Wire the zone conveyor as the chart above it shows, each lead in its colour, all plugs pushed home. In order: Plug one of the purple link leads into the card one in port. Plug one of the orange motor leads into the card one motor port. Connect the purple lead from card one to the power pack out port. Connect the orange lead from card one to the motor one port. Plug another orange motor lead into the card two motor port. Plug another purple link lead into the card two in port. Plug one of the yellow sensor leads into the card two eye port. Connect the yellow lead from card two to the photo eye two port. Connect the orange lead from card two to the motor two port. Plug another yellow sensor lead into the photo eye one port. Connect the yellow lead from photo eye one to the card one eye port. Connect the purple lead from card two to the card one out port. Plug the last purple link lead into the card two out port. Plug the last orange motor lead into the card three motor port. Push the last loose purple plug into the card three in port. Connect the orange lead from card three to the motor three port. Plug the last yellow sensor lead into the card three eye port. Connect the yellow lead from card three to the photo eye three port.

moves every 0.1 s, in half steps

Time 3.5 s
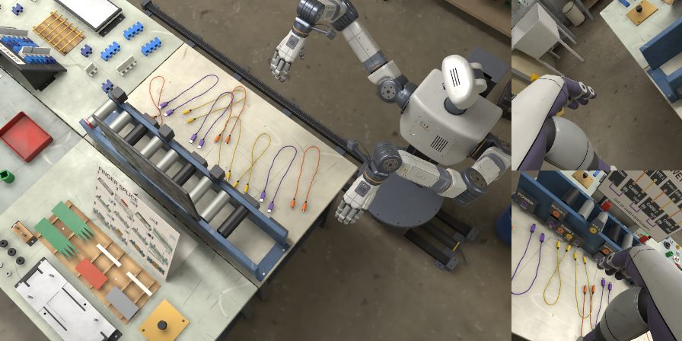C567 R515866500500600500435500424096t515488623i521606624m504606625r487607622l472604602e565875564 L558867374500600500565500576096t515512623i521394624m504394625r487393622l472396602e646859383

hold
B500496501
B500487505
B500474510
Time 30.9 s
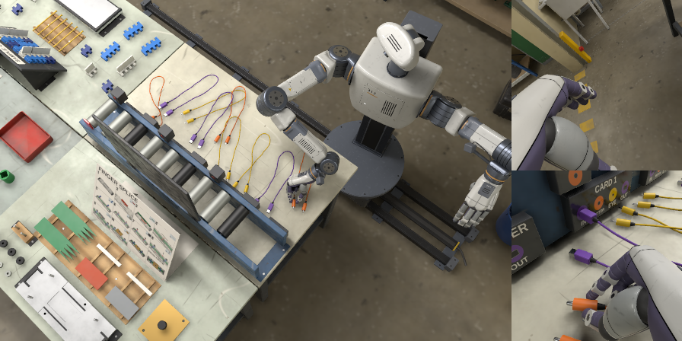C567 R518963410484580442404500528002t514532624i521554626m507544568r490540560l479540555e497894482 L646867372500600500552500585096t515512623i521394624m504394625r487393622l472396602e708882411

R486420511500508500500t502511497i499490496m500500497l500500498e493450525
R458424518500516500500t504511497i497490496m500500497r500501498l500501498e488452534
R429442524502524501500t505511497m500500497l500501498
R408470527502530501500r499501498
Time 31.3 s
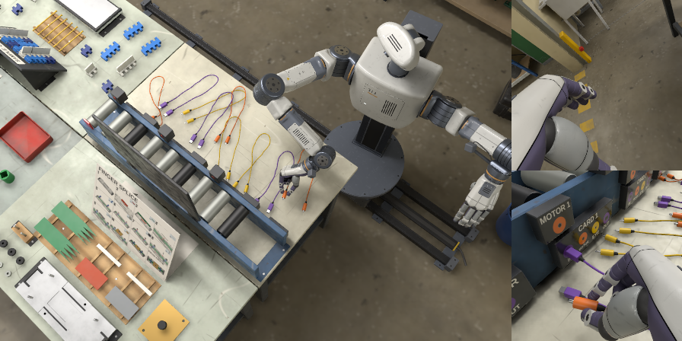C567 R507948415476580445409500541004t516531625i516555626m507544564r490541558l479540552e495885489 L647867372500600500552500585096t515512623i521394624m504394625r487393622l472396602e708882411

R397492527500532500500
R392502529501534498500
R397510527503532499500t501511497m500501499r500502499l500501499
R418532519502528501500
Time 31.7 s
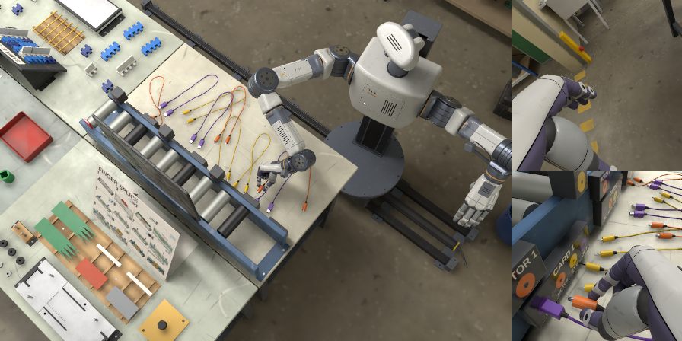C567 R484950421464581453421500561004t517531625i516555626m507545563r490542556l478541551e489886497 L646867372500600500552500585096t515512623i521394624m504394625r487393622l472396602e708882411

R439554511502524501500t500512496
R461542495
R475518484500504500500t501511497
R488502488t501512497
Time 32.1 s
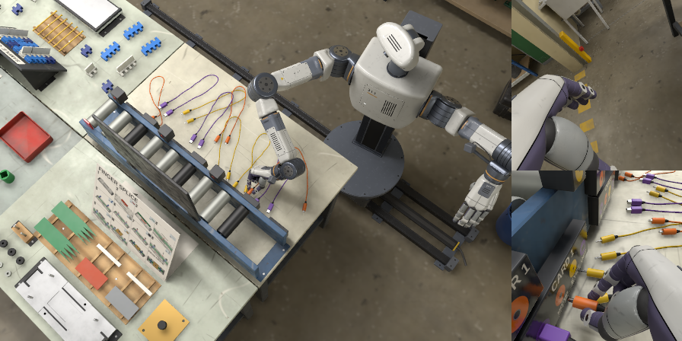C567 R476957419461581457426500568004t516531624i516555626m507545563r490543556l478542551e489891495 L646867372500600500552500585096t515512623i521394624m504394625r487393622l472396602e708882411

R497500496
hold
hold
R496500498499498502500
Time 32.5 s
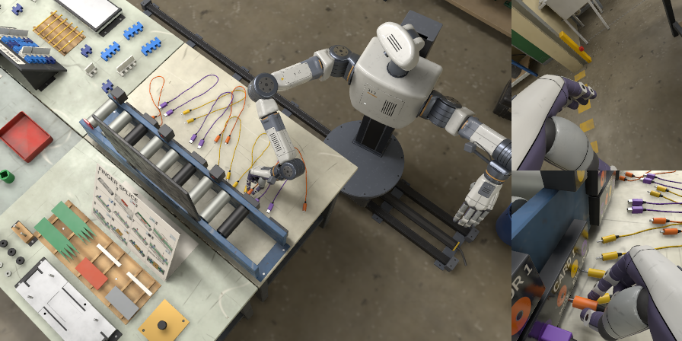C567 R476957419460581457426500568004t516531624i516555626m507545563r490543556l478542551e489892495 L646867372500600500552500585096t515512623i521394624m504394625r487393622l472396602e708882411

R492498498
R491498496500498500500
R490498493
R492500489
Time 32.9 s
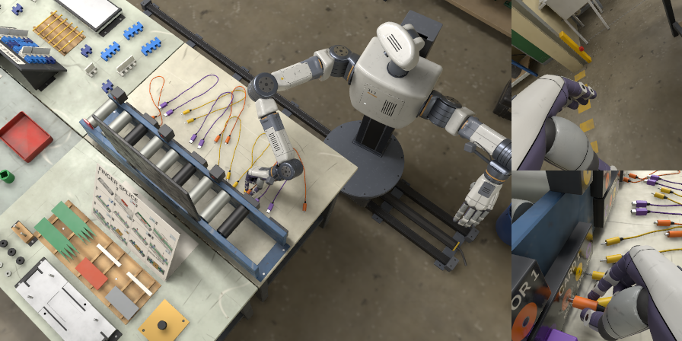C567 R474957418461581456425500567004t516531624i516555626m507545563r490543556l478542551e489892495 L646867372500600500552500585096t515512623i521394624m504394625r487393622l472396602e708882411

R493500490500502500500
hold
Rt503513496i502487495
Rt503516495i502485494
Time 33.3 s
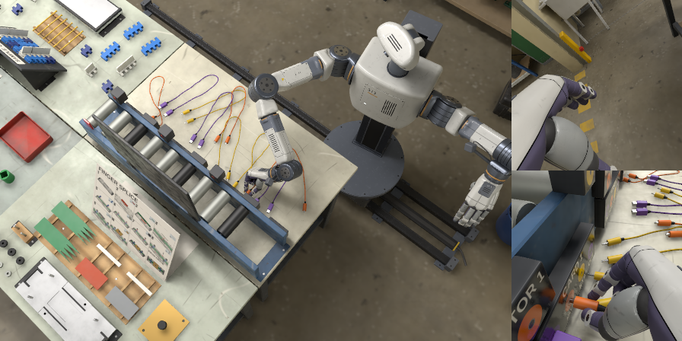C567 R473957418460581457426500567004t515531624i516555626m507545563r490543556l478542551e489892494 L646867372500600500552500585096t515512623i521394624m504394625r487393622l472396602e708882411

Rt504518494i503483493
Rt504523492i504478491
Rt506534485i507467482m500500501l500500501
R497502496t506538481i508463478
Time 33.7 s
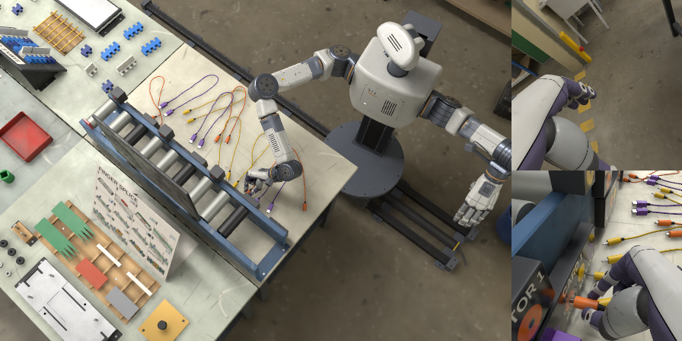C567 R473957418460581457426500567003t515533624i516555626m507545563r490543556l478542551e489892494 L646867372500600500552500585096t515512623i521394624m504394625r487393622l472396602e708882411

R498502495t506538481i508462477
R497502492m500500499
Rl500500499
R497502492500502500500
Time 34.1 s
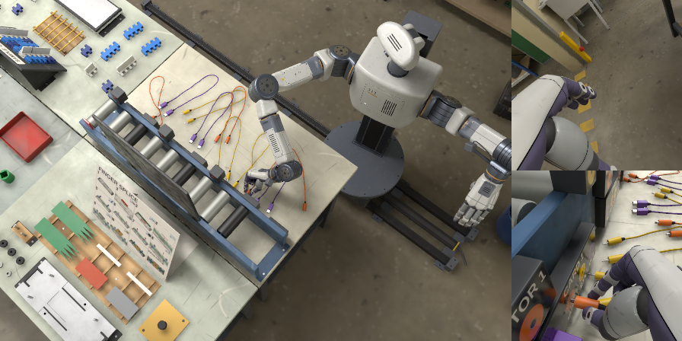C567 R473957417460581457426500567002t515533624i516556626m507545563r490543556l478542551e489892494 L646867372500600500552500585096t515512623i521394624m504394625r487393622l472396602e708882411

R498502490
R496502489500504500500
R496502489498504499500
R496502489498504499500
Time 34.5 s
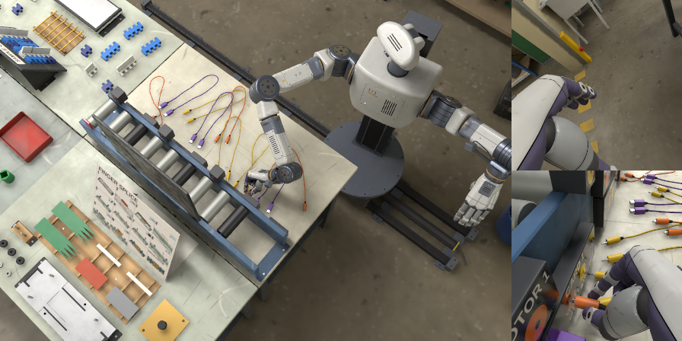C567 R473957417459581458428500570002t514534624i516556626m507545563r490543556l478542551e490892493 L647867372500600500552500585096t515512623i521394624m504394625r487393622l472396602e708882411

R496502489499506502500
R494502489499506502500
R495504487500504500500
R495504487498504499500t509536482
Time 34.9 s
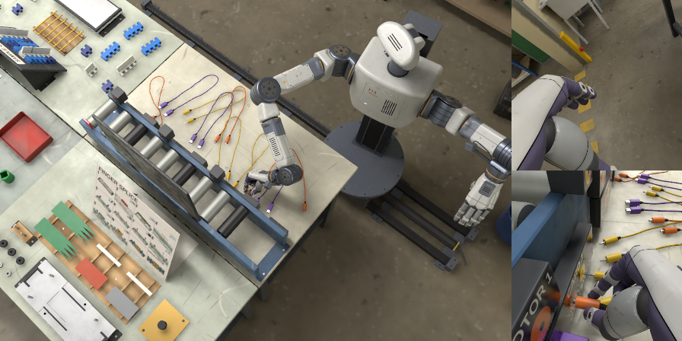C567 R473957416457581460431500573002t513534624i516556626m507545563r490543556l478542551e491893491 L647867372500600500552500585096t515512623i521394624m504394625r487393622l472396602e708882411

R494504484498506499500
R494504484500506500500
R492504483500504500500
hold
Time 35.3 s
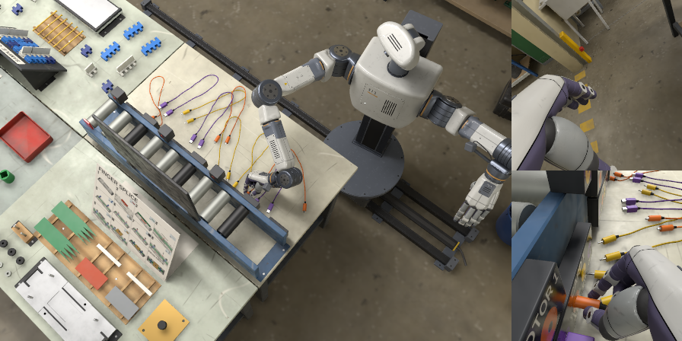C567 R473957415456581462434500576002t514534623i516556626m507545563r490543556l478542551e492894489 L647867372500600500552500585096t515512623i521394624m504394625r487393622l472396602e708882411

R494502489497502501500
R493504488
R493504486
R493504486
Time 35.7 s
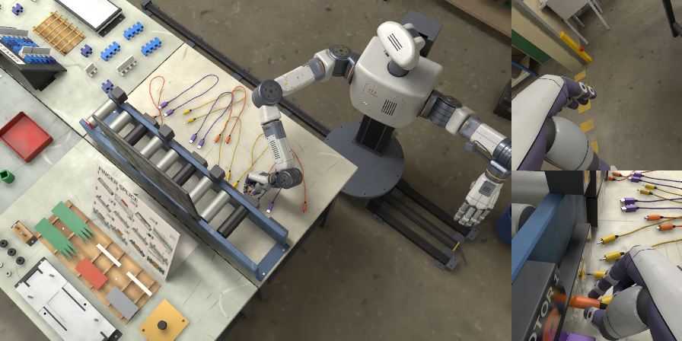C567 R472957415455581462435500576001t513535623i516557626m507545563r490543556l478542551e493894488 L647867372500600500552500585096t515512623i521394624m504394625r487393622l472396602e708882411

hold
Rt511535482
hold
hold
R496502494t506519493i504478491
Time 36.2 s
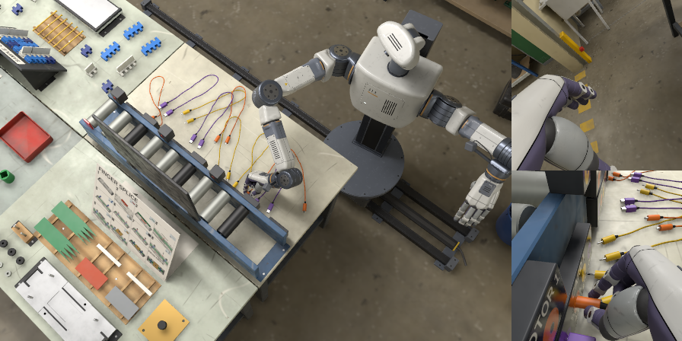C567 R473957415455581462435500576001t514535623i516557626m507545563r490543556l478542551e493894488 L647867372500600500552500585096t515512623i521394624m504394625r487393622l472396602e708882411

R500500500499500502500t499500500i500499500
Rt499498500i499502500
R501500498t499496500i499504500
R505490504t501490500i499511498m500500502r500499502l500499501
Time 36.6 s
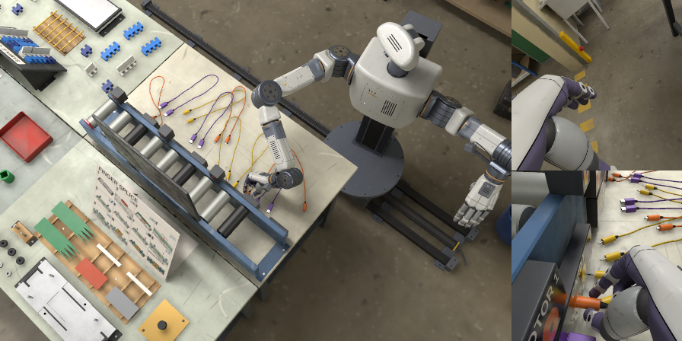C567 R473956415455580462435500576007t513531623i515561627m507545563r490543556l478542551e492893488 L646867372500600500552500585096t515512623i521394624m504394625r487393622l472396602e708882411

R510476511t502486500i500517497m500497504r500497503l501498505
R528464524500498500500t502492501i500512499m500499505r500498506l501499504
R551462533500494500500i500504500m500499507r500499504l501498504
R573470519500482500500m499500506l501499504
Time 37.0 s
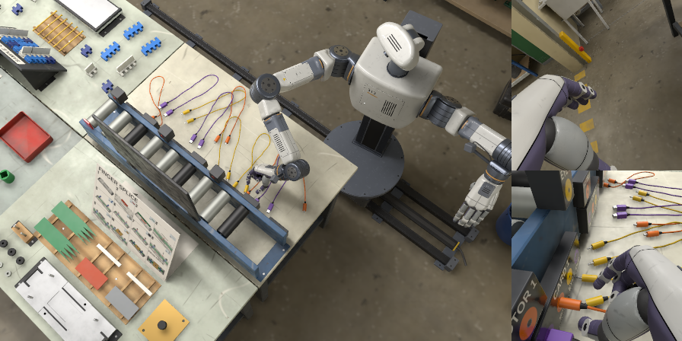C567 R481949420456580460432500574022t514521624i515574625m507543570r490540561l478539556e491889492 L646867372500600500552500585096t515512623i521394624m504394625r487393622l472396602e708882411

R587488492500472500500i500498500m499500505r500500502l501500504e511478492
R584506467499466502500m500500503r500500502
R572520454499466502500r500500502
R539546454498474499500r500500502l500500501
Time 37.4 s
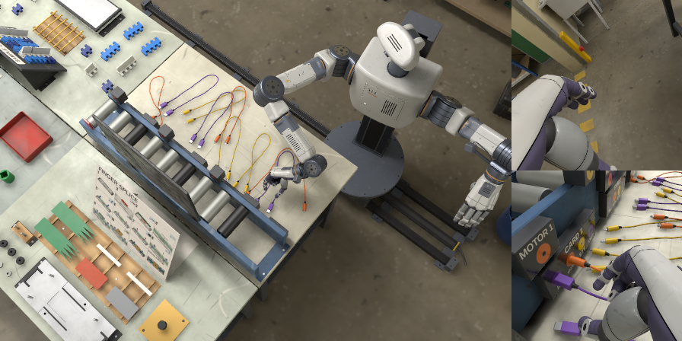C567 R496950414464580451418499558022t515521625i515573625m506543574r490540564l479539559e494887488 L647867372500600500552500585096t515512623i521394624m504394625r487393622l472396602e708882411

R510566460498484499500r500500502
R494560475500492500500r500500502
R494540489
R497518496
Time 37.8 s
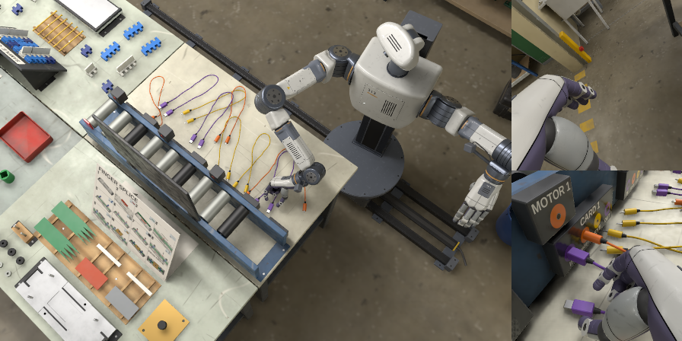C567 R497962408469580448414499551022t515521625i515573625m507543574r490540566l479539560e496893484 L646867372500600500552500585096t515512623i521394624m504394625r487393622l472396602e708882411

hold
hold
hold
R495514496500492500500t500505500i500496500
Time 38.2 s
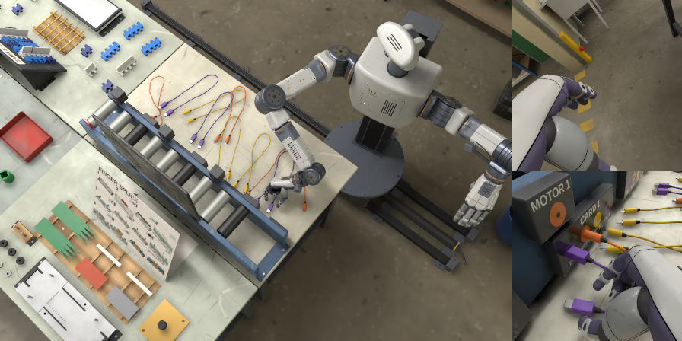C567 R497962408469579448414500551021t515521625i515573625m507543574r490540566l479539560e496894484 L646867372500600500552500585096t515512623i521394624m504394625r487393622l472396602e708882411

R491524491500486500500
R492528494499488497500t500505500i500496500
R496524498499494497500t500505500i500496500
R500514500500496500500t500505500i500496500
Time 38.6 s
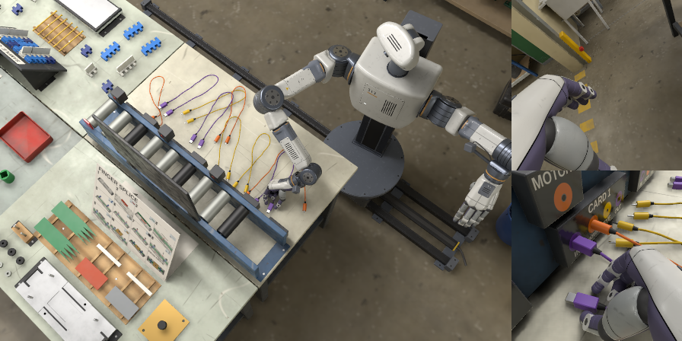C567 R496967407474579445410501544012t516528625i515567625m507543574r490540566l479539560e494896485 L646867372500600500552500585096t515512623i521394624m504394625r487393622l472396602e708882411

R500506500t500505500i500496500
R500506500t499505500i500496500
Rt499505499i500496500
R498508499t498506499i500495500
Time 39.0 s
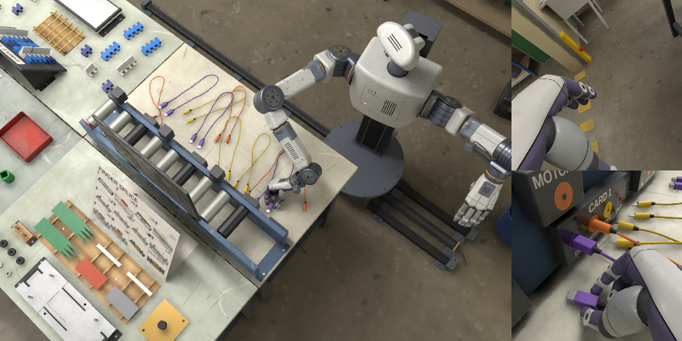C567 R496968407473579445410500544005t516533624i516564626m507543574r490540566l479539560e494896485 L646867372500600500552500585096t515512623i521394624m504394625r487393622l472396602e708882411

Ri500495500
Rt499500500i500499500
Rt500508497i501491497m500500499r500500499l500500499
R501504498t501516495i503483494m500500497r500500497l500500497
R501498498t501520493i503479492l501500497
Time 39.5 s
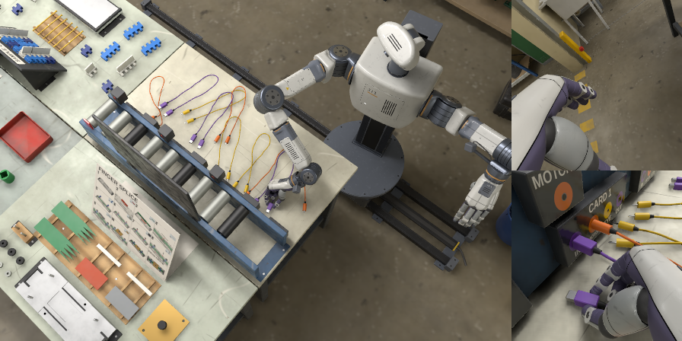C567 R496968407473579445410500544002t516535624i516561625m507543573r490540565l478539558e494896485 L646867372500600500552500585096t515512623i521394624m504394625r487393622l472396602e708882411

R500488500m500500497r500500497
R503478499500502500500t501516494i503483494m500500497r500500497l501501498
R519466489500508500500t500510497i502489497m500500497l501500498
R538460476500516500500t500508498i501491498m500500497r500500497l500500498
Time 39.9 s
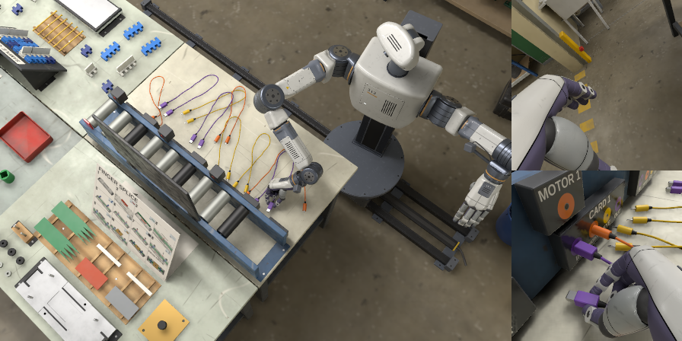C567 R497963406472580446411500546002t516535624i516561625m507543569r490540561l479540555e495894484 L646867372500600500552500585096t515512623i521394624m504394625r487393622l472396602e708882411

R558468461500526500500m500500497l500500498
R569480453500530500500m500500497r500501497l500500498
R560486447500528500500t501510497i502490497m500500497l500501498
R541488446499524502500r500501498l500501498
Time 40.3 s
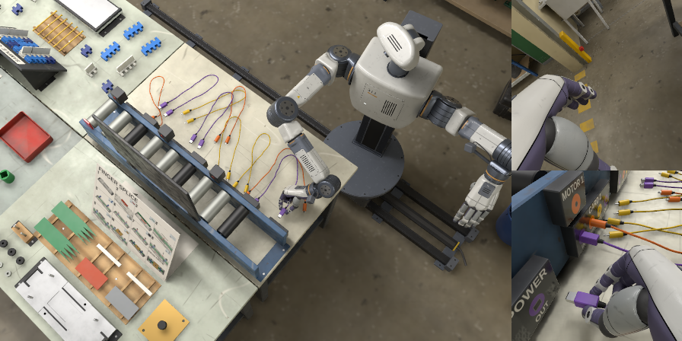C567 R510958397462580452422500562003t515535624i515561626m507544565r490541558l479540553e509895470 L646867371500600500552500585096t515512623i521394624m504394625r487393622l472396602e708882411

R517494459499516502500t501512496i502488496m500501498
R498498475t502514495i502486495r499501499l500501499
R492498489t502512496i502488496
R495500497t501509497i501491497m500501499r499501499l500501499
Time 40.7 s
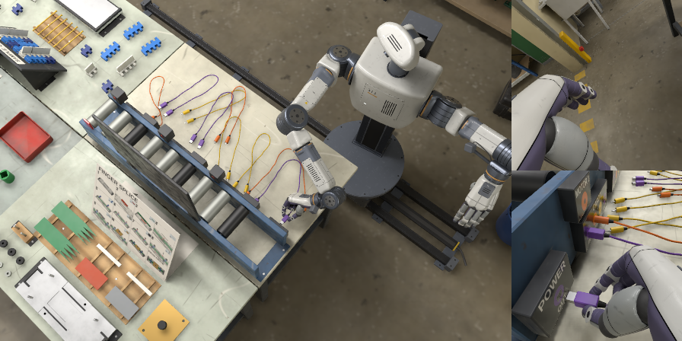C567 R511957391458579455427500568003t515535624i516561626m507545563r490542557l478541551e516897464 L646867372500600500552500585096t515512623i521394624m504394625r487393622l472396602e708882411

Rr500501499
R500500500r500502499
hold
R498500495
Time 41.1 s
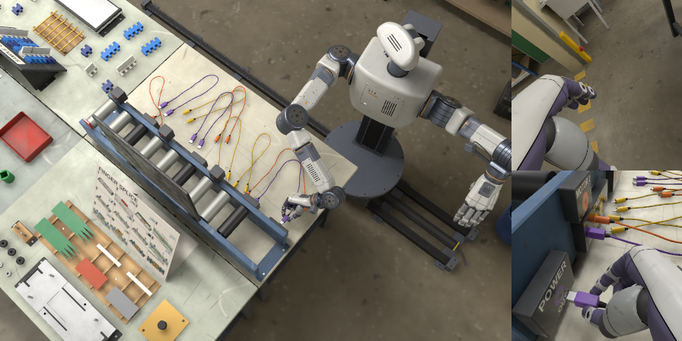C567 R511957391459579455426500568003t515535624i515561626m507545562r490543556l478542551e516897464 L646867372500600500552500585096t515512623i521394624m504394625r487393622l472396602e708882411

R495500491
R493500490
R493500490
R493500488500502500500
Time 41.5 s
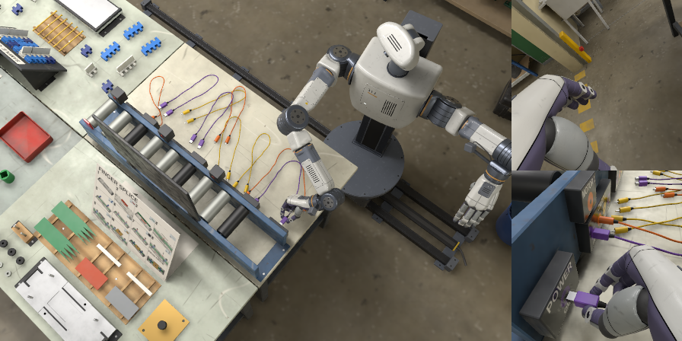C567 R510957389459579455426500568003t515535624i515561626m507545562r490543556l478542551e516898464 L646867372500600500552500585096t515512623i521394624m504394625r487393622l472396602e708882411

R493500488500506500500
R494500493
R495502496t503511497i502488496
Rt503512496i502486495
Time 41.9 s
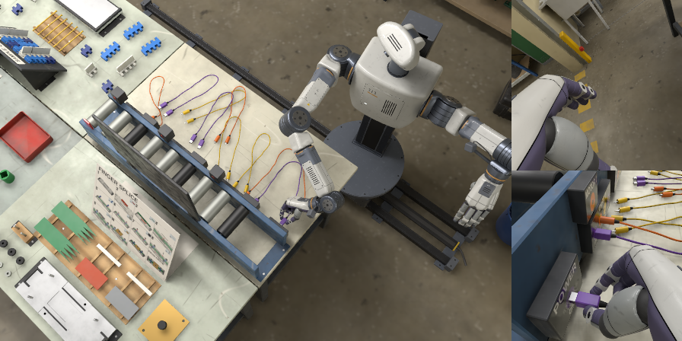C567 R509957387457579456428500570003t514535624i515561625m507545562r490543556l478542551e518898462 L647867372500600500552500585096t515512623i521394624m504394625r487393622l472396602e708882411

Rt504514496i503484495
Rt504517495i503483494
Rt505522492i504478491m500500501
R495500496t506533484i506467483r500499501l500500501
Rt507534482i507465481
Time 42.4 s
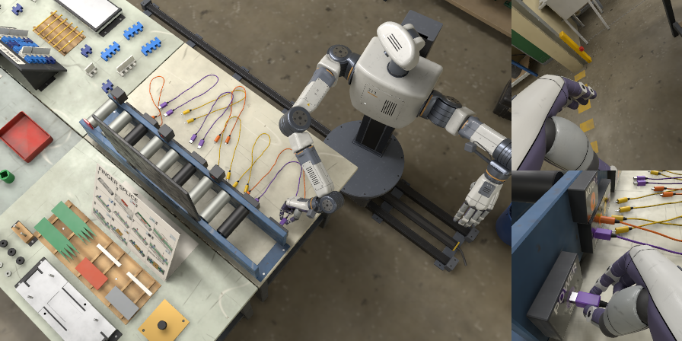C567 R509957387457579456428500570001t514537624i516561625m507545563r490543556l478542551e518899462 L647867372500600500552500585096t515512623i521394624m504394625r487393622l472396602e708882411

R496500494t507535482i507464481
R498502495r500501499l501500500
R497500492i507464480m500500499
R497500492
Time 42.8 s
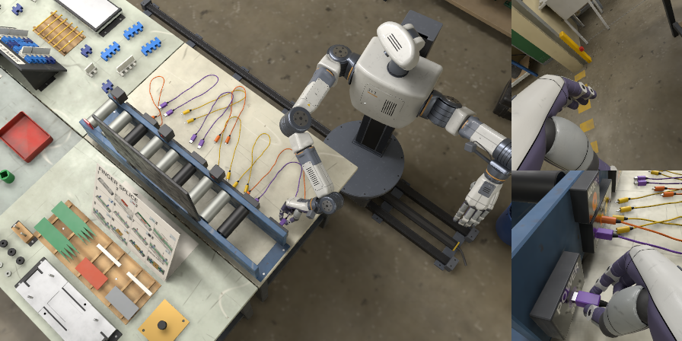C567 R509957387457579456428500570001t514537624i516561625m507545563r490543556l478542551e519899462 L646867372500600500552500585096t515512623i521394624m504394625r487393622l472396602e708882411

R495502491
R495502491
R494502489498502499500
R494502489498504499500
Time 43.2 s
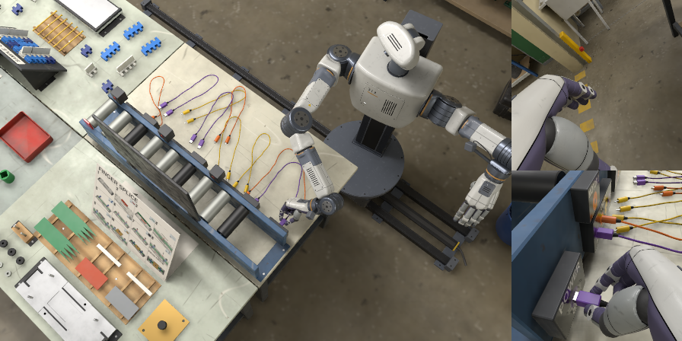C567 R509957386457579457429500571001t514537623i515561625m507545562r490543556l478542551e519899461 L647867372500600500552500585096t515512623i521394624m504394625r487393622l472396602e708882411

R493502486500504500500
R493502486500506500500
R493502486498506499500t509533483i508464481
R492502485498504499500
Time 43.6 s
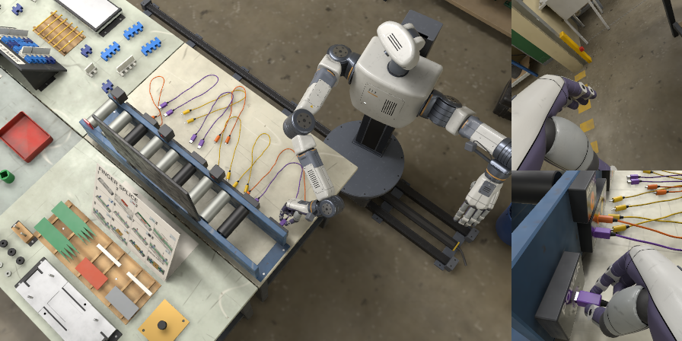C567 R509957386456580459432500574001t513538623i515562626m507545562r490543556l478542551e522900460 L647867372500600500552500585096t515512623i521394624m504394625r487393622l472396602e708882411

R490504484499504502500
R490504484499504502500t506533483
R493504486
hold
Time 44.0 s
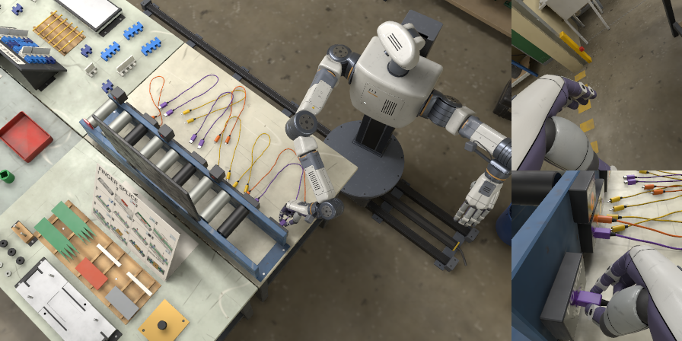C567 R508957385454580460435500576000t513538623i515562626m507545562r490543556l478542551e524901459 L647867372500600500552500585096t515512623i521394624m504394625r487393622l472396602e708882411

R491504487498500499500
hold
hold
hold
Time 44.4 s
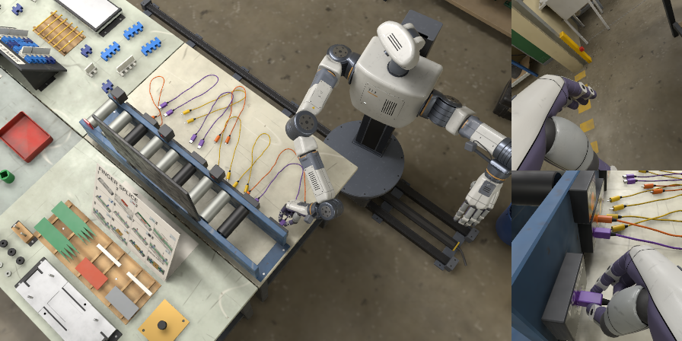C567 R508957384454580461435500576000t512539623i515563626m507545562r490543556l478542551e524901459 L647866372500600500552500585096t515512623i521394624m504394625r487393622l472396602e708882411

R498502495t504516494i504479493
R500500500500500500500t500499500i500499500
R500500500t500498500i500502500
R503498499t500496500i499504500
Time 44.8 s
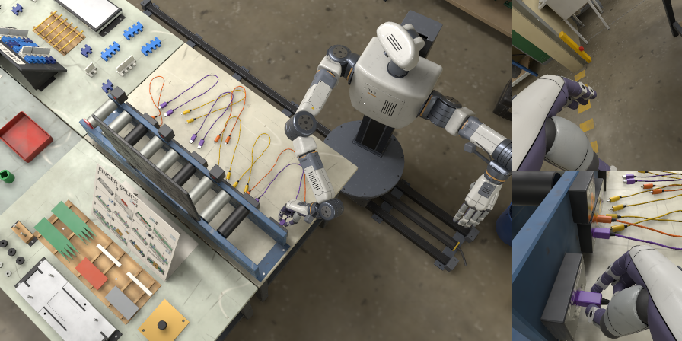C567 R508957385454580461435500576004t512537623i515566626m507545562r490543556l478542551e523901459 L646867372500600500552500585096t515512623i521394624m504394625r487393622l472396602e708882411

R505488504t501487500i500509499m500500502r500499502l500499501
R510476511500498500500t502485501i500510499m500497504r500498505l501498505
R519468525500490500500i500506499m499498507r500499504l500499503
R531466537500480500500t502495501i500499500m499498508r500497504l501498503
